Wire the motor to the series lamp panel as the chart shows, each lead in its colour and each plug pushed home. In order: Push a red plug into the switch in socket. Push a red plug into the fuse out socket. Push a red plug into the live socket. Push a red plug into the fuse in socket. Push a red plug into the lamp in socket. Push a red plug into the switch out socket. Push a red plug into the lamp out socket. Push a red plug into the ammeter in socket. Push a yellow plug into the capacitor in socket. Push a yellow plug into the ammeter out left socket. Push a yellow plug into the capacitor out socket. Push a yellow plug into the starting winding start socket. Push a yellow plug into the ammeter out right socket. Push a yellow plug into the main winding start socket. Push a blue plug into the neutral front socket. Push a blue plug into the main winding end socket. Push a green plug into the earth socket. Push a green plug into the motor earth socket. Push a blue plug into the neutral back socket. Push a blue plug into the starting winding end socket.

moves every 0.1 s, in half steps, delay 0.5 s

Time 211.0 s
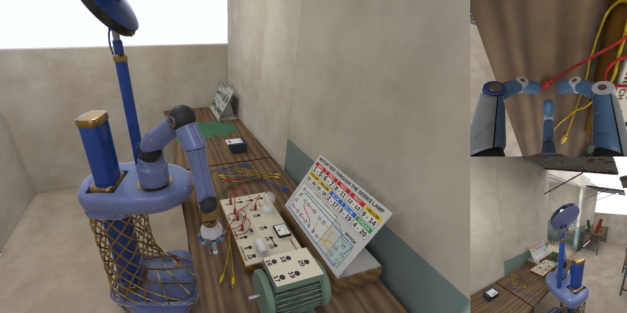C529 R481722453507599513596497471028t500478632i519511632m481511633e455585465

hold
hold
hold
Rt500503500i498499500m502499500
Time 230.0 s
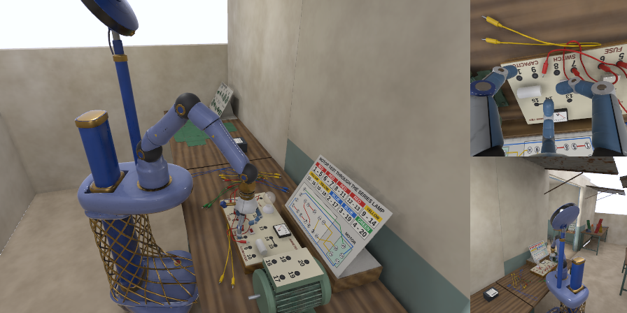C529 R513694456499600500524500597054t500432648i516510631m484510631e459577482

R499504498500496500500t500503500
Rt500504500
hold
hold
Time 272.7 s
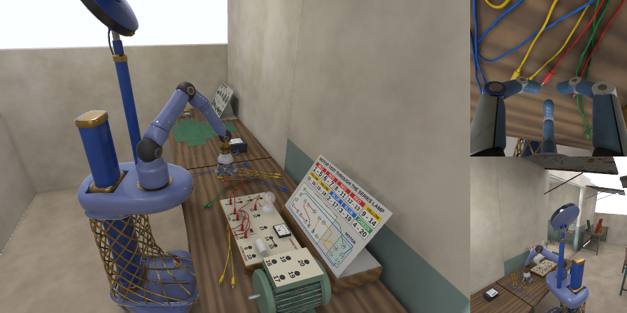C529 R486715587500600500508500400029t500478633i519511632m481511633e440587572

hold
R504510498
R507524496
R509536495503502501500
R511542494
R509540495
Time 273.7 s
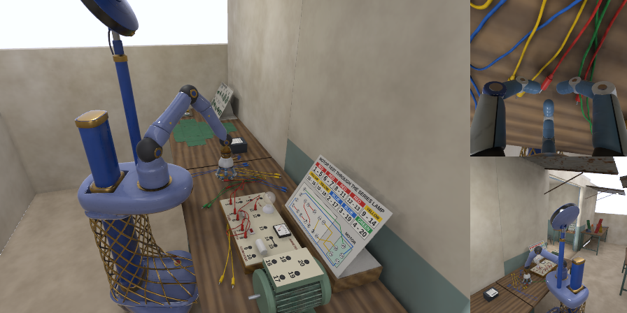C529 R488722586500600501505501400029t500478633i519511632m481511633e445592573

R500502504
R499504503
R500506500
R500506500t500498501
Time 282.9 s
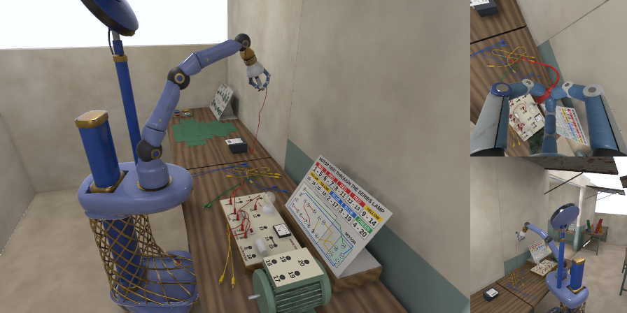C529 R535584586544586525578477442008t500486633i508508632m493508631e440564541

hold
hold
hold
hold
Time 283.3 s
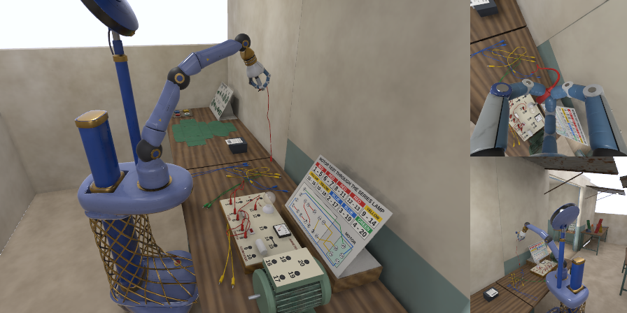C529 R535584586544586525578477442008t500486633i508508632m493508631e440564541

hold
hold
hold
hold
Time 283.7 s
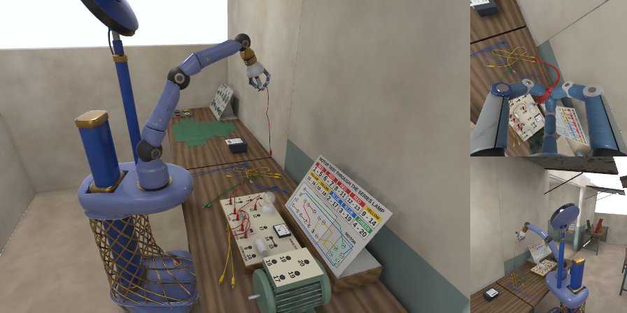C529 R535584586544586525578477442008t500486633i508508632m493508631e440564541

hold
hold
hold
hold
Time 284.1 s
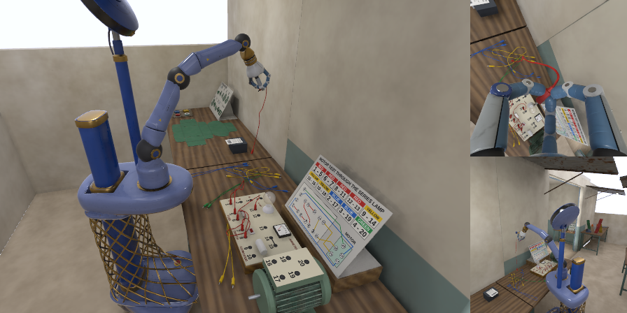C529 R535584586544586525578477442008t500486633i508508632m493508631e440564541

hold
hold
hold
hold
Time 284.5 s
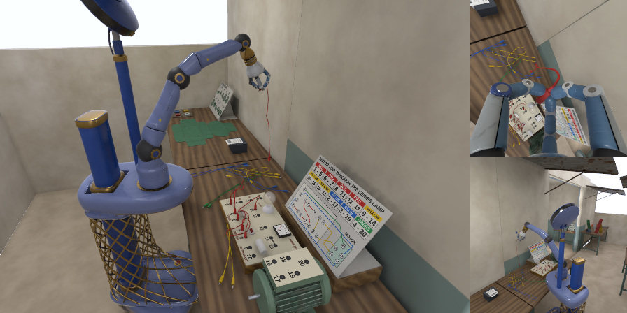C529 R535584586544586525578477442008t500486633i508508632m493508631e440564541

hold
hold
hold
hold
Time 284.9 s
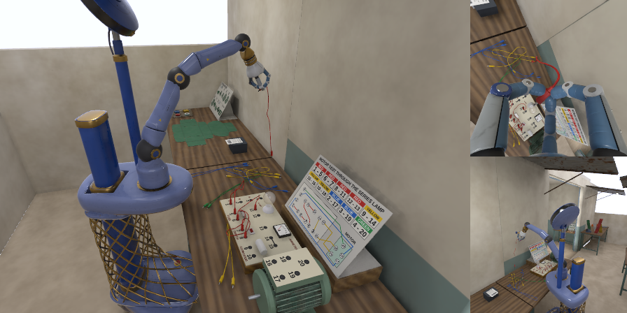C529 R535584586544586525578477442008t500486633i508508632m493508631e440564541

hold
hold
hold
hold
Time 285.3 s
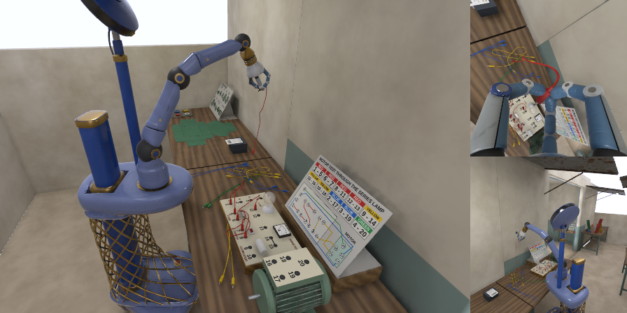C529 R535584586544586525578477442008t500486633i508508632m493508631e440564541

hold
hold
hold
R500500496498498501500
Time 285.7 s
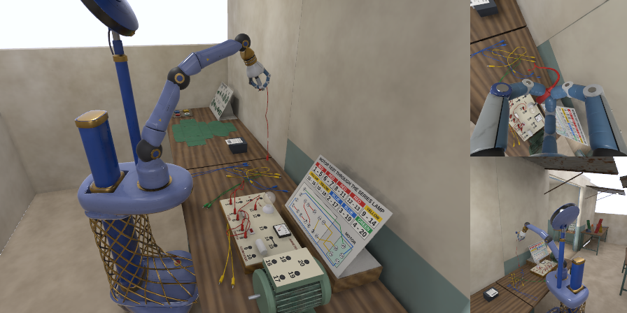C529 R535584586544586525578477442008t500486633i508508632m493508631e440564541

R499504489496496502500
R499508480492492502500
R498510471488488504500
R499516464485484506500
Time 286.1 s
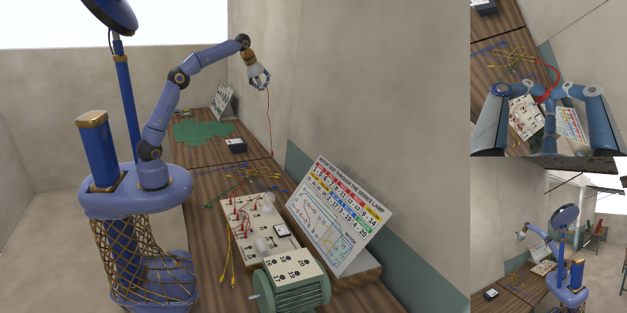C529 R535584586544586525578477442008t500486633i508508632m493508631e440564541

R501522459483480507500
R500530457481476508500
R499538455481472510500t500508496i496494496m503495497
R501544454480468513500t500508495i495494495m504494496
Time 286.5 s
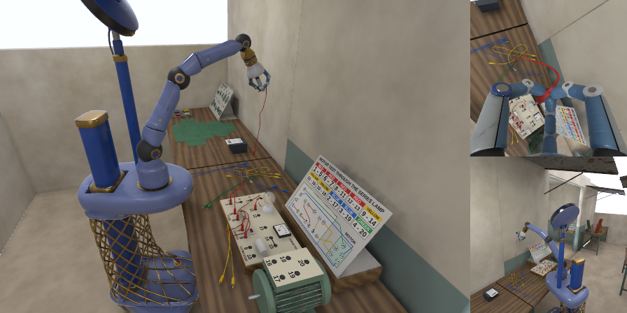C529 R535585584542588524580476445008t500486633i508508632m493508631e440564540

R500546457478466514500
R500548457480466513500
R500548457481466515500
R500548457483468516500
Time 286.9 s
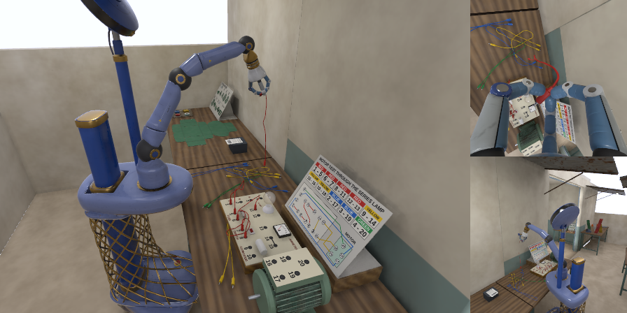C529 R534591574534592518589474463008t500486633i508508632m493508631e443564538

R500546462485468515500
R498542471487472514500
R499540478490476512500
R501536486494480510500
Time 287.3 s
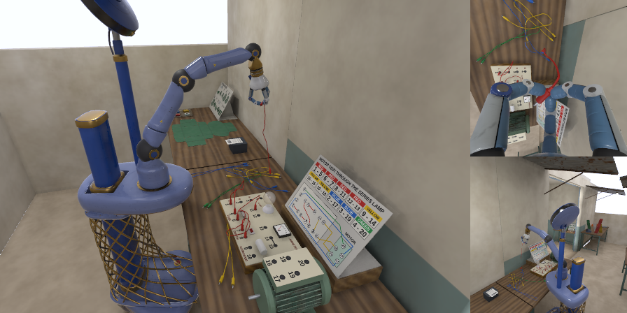C529 R534602565521597510597479490007t500486633i508507631m494508631e447566536

R501530493496484509500t500507497i497495498m501495498
R499522498497490506500
R500516500497494504500t500507496i497495497
R498518492502494504500i497495497
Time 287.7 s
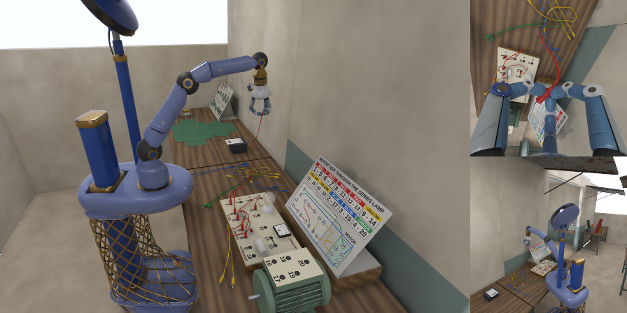C529 R534611557510599503598490514007t500486633i508507631m494508631e452569536

R497526481509494504500
R495544464516490505500t500506496m501496498
R493564449523484506500i498496498
R490582435532480508500
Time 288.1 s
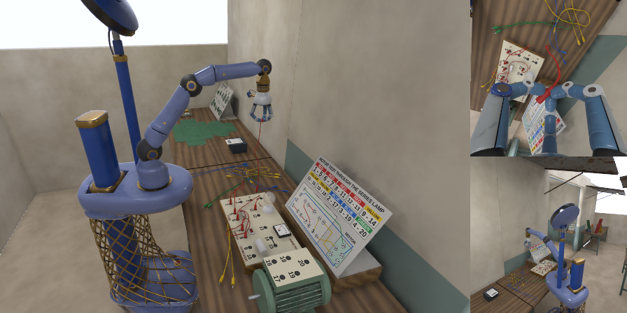C529 R534618556504600501597496525008t500486634i508508632m493508631e454571536

R488592427536478508500t500507496i497495497m502495498e512498450
R486598423538478507500i496495496m502495497
R487598425539480504500
R488600422540480503500
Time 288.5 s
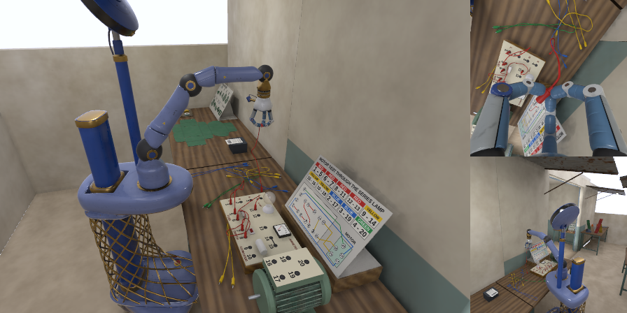C529 R533626551500600509595497531008t500486634i508508632m493508631e453568531

R488600422539480502500
R487600425538480500500t500508496m503495497
R486600426538480500500t500507496i497495497m502495498
R488604427538482500500i496495497
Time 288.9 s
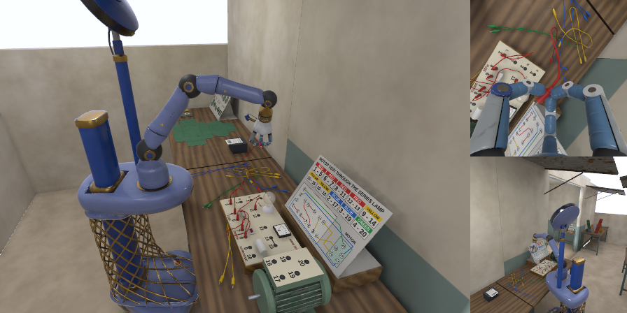C529 R530646536491594534589492545008t500486634i508508632m493508631e458570519

R489604433538486498500m503495497e556600422
R490606444532490496500t500506496i498496498m501496498
R492606455525492496500
R494596467517494498500
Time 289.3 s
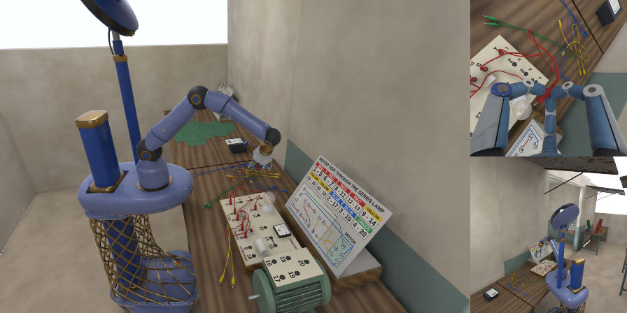C529 R527667521483580558582479553008t500486634i508508632m493508631e471582503

R496578480511496499500i497495497m501495498
R498550492t500507496i496495497m502495497
R498526496501500497500i497495497m501495498
R499510498t500506497i498496498m501496499
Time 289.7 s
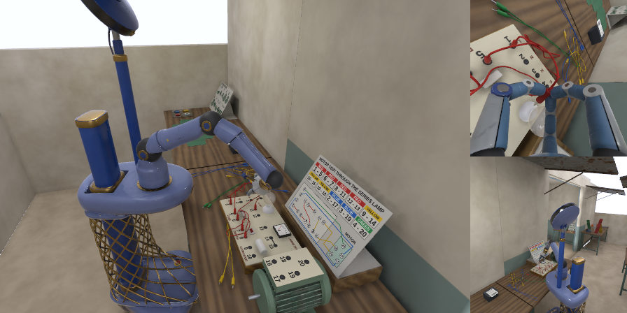C529 R525686509477565573577466554008t500486634i508508632m493508631e479599491

hold
hold
hold
R500500500m500496498
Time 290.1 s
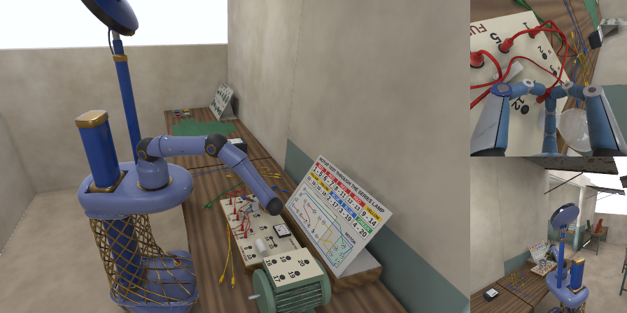C529 R525703504475557578574460554008t500486634i508508632m493508631e483616483

hold
Ri499496499m500496499
hold
R499500498
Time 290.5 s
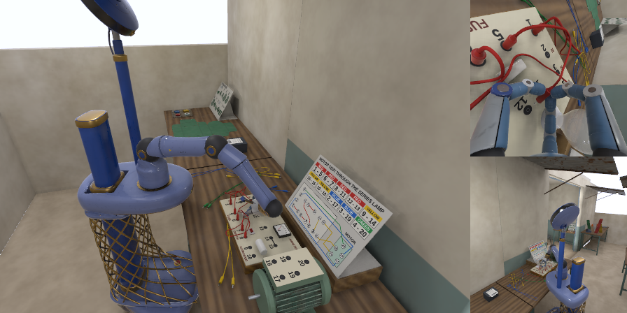C529 R524704504476558578574459554008t500486634i508508632m493508632e483616483

R502504495i499496498
R505510488501500502500
R507514487
R505514488t500505497
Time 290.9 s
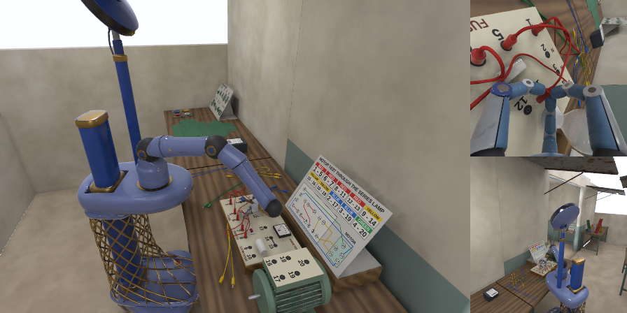C529 R524704504476558578574459554008t500486634i508508632m493508632e483616483

R504510495502500499500
R504508503
R504508507
R503508510
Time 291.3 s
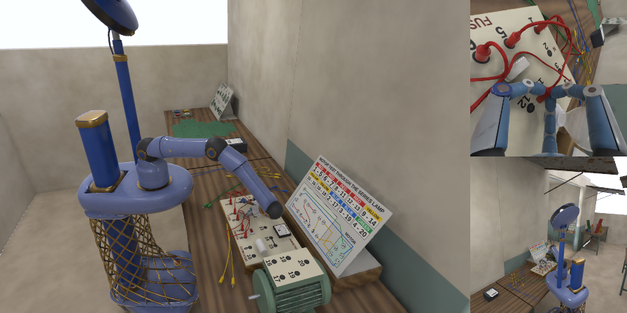C529 R525706502475557578574460553008t500486634i508508632m493508632e484620481

R503508505
R503506501
hold
Rt500506497i498496498
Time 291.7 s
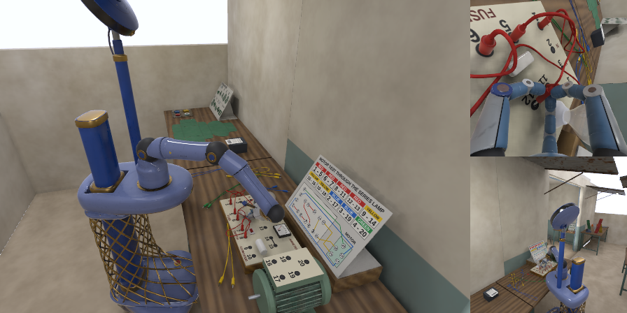C529 R526708502475557578574459553008t500486634i508508632m493508632e484623481

Rt500506496i497496497m501496498
Rt500507496i497495497
hold
R502500495500504500500i496495497m501495498
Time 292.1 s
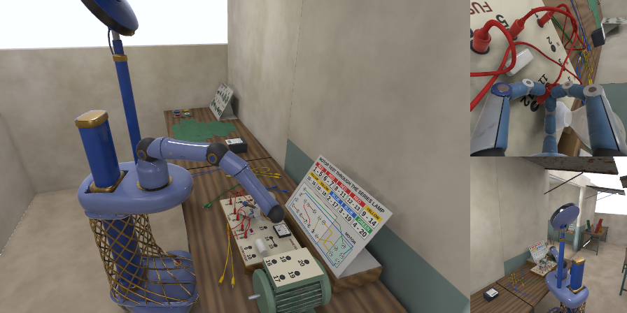C529 R527709503475557578574459553008t500486634i509508632m493508632e484624481

R502498490498506501500
R503496485491508505500
R507496483482508509500i497495497
R509496484468506512500t500506496i496496497
R511498487456502512500i496496497
R510500493450502508500e509452572
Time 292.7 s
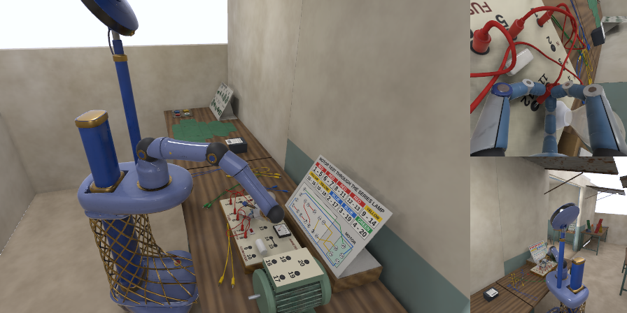C529 R527709502477557579575459552008t500486634i508508632m493508632e484623481

R507500496447502503500i495496497
R506500499447504499500t500507496i495495497m501494497
R505500502449506493500t500508495i494495496m502493497
R505500502451508485500
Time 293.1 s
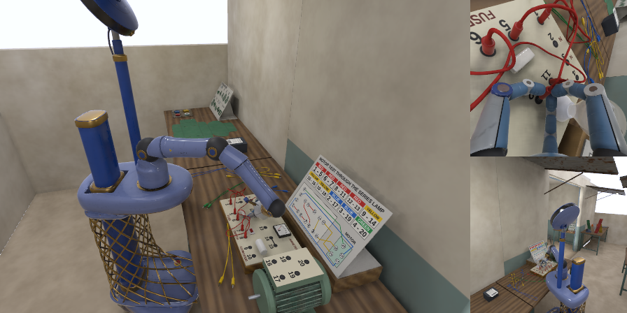C529 R528708499476568570580473554009t500486634i510507632m494509632e484619484

R504500503452508482500i494494495m502498499
R503498501456510481500t500507496m502500499
R504498500461512478500
R505500497472512481500t500506497i494492495m501501500
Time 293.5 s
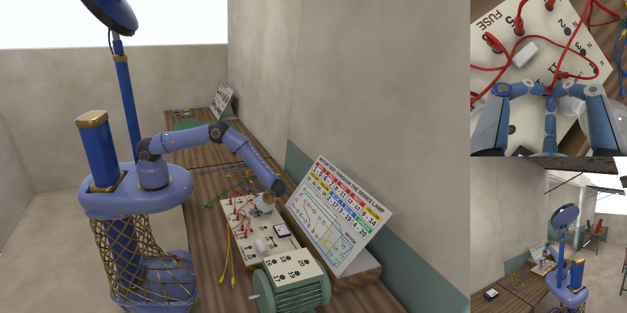C529 R530709498478590538582497557007t500486634i509508633m494505630e484605503

R506502494482510487500t500505497i496492496m500502501
R504502495490506494500
R502504499
Ri496491495
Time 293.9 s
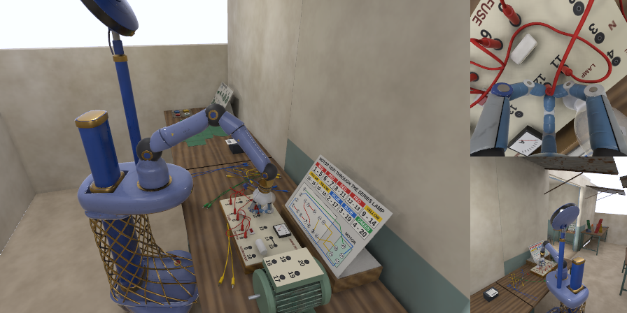C529 R531709497494599509586501550006t500487633i509509633m495505630e479594519

hold
R500502500t500505497i496492495
hold
Rm500497499
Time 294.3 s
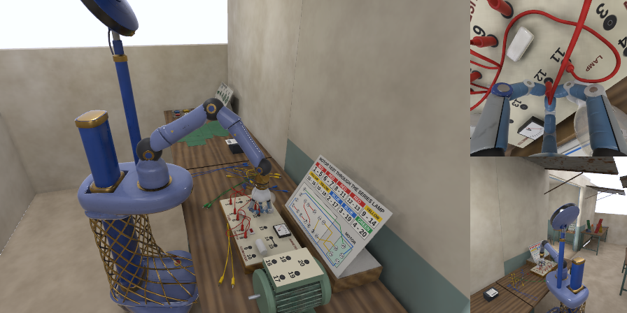C529 R532709497500600500589500546007t500487634i510509633m495506631e478592523

hold
Ri495491495
R497502499m501499500
R497504499t500506497
R500506500m501500500
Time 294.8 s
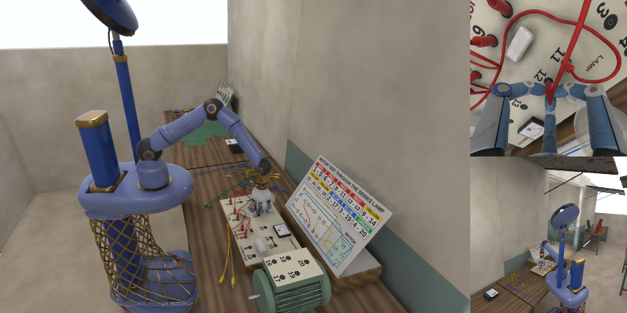C529 R532709497500600500589500546007t500487634i510509633m495506631e478592523

hold
hold
Rt500505498i496492496m500501500
Rm500502500
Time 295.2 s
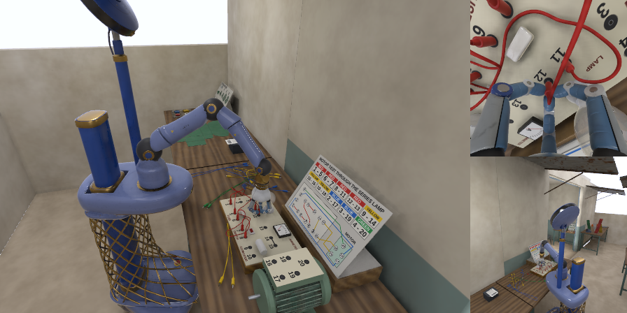C529 R531709497500600500589500546007t500486634i509509633m494504630e478592523

hold
Rt500503498i497495497
Rt500501499i499498499m500499500
R500498500t500499500i501500500
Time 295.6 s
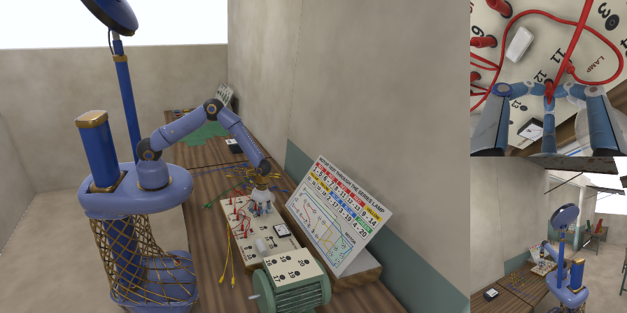C529 R532710497500600500589500546007t500487634i509509633m494506631e478592523

R498496501t500498500i501501500m499500500
R498492501t500498500i502501500m498501500
R496486502t500497500i503501500m497502500
R495484503t500495500i505502500m493504501
R496486502t500497499i504500500m493503501
R499488503t500499499m494502502
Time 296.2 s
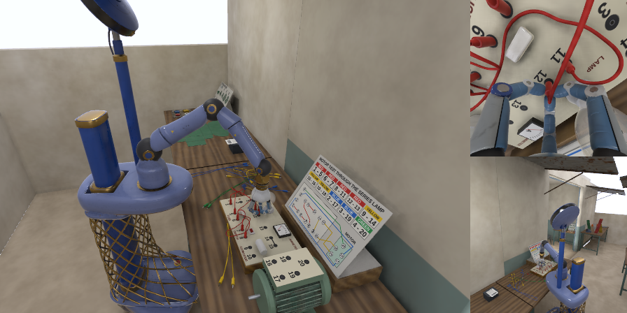C529 R531709497500600500589500546009t500485634i510510633m494505631e478592523

Ri501498500
Rm498500501
R499500498
Rm499500500
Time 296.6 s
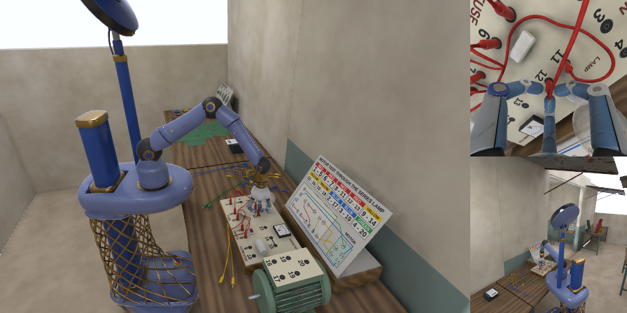C529 R531707497500600500589500546017t500481634i514511633m490508631e477590523

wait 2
R498500501t500506500i495497500m504497500
hold
Rt500505500i495497500m504497500
Rt500505500i495497500m505498500
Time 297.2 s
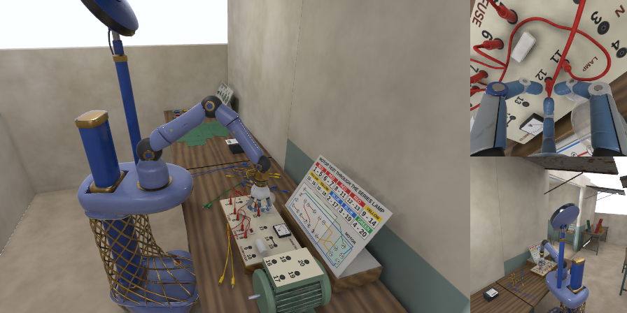C529 R531706497500600500589500546021t500481633i516509633m485509633e476589524

Rt500505500i495497500m505498500
Rt500505500i495497500m505498500
R502500499t500501499i499499499m505497500
R504502498t500501499i498498498m501499499
R502508499t500507495i491494493m507495494
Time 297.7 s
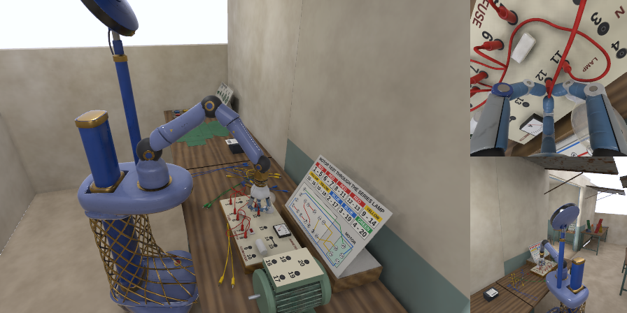C529 R530706497500600500589500546008t500488633i510506633m489506633e476589524

R500514500t500511493i486492489m512493490
R500516500t500513492i484491487m514492488
R500520500t500514490i483490485m516491486
R500520500t500515489i481488483m517490484
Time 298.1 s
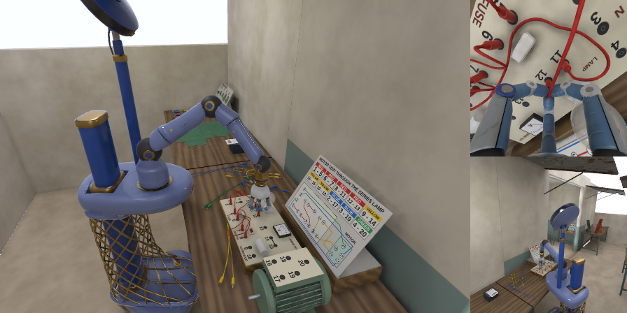C529 R531706497500600500589500546002t500490633i508505634m493504633e476590524

R498522501
hold
R500522500
hold
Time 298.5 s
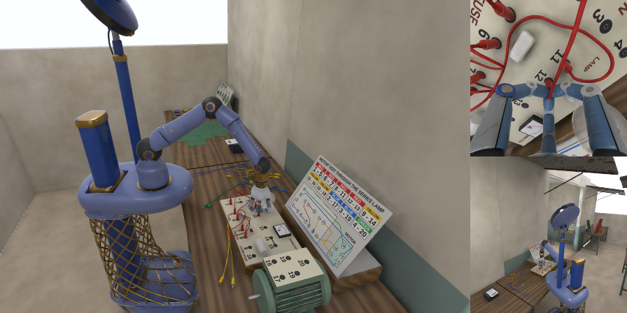C529 R531707497500600500589500546002t500491633i508505633m493505633e477591523

hold
R500510500t500512491i483490486m515491487
R500500500t500502496i494496493m505497494e499500507
R500496500t500491499i507503498m493504499e499500507
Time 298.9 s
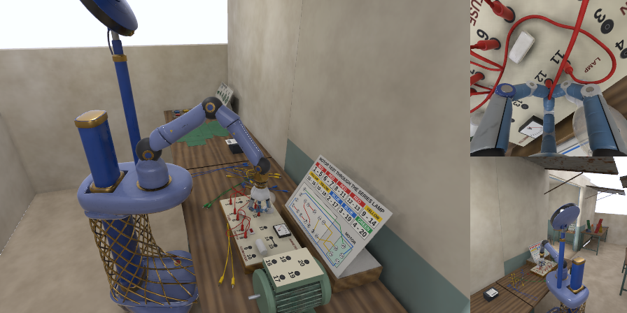C529 R531708497500600500589500546002t500491632i508505633m493505632e477591523

Rt500487501i511506500m488507500
R500494500t500487502i513507502m487507502
R500494500t500494501i507504502m492504502
R500488500m497501501
R500480500
R500468500t500501500
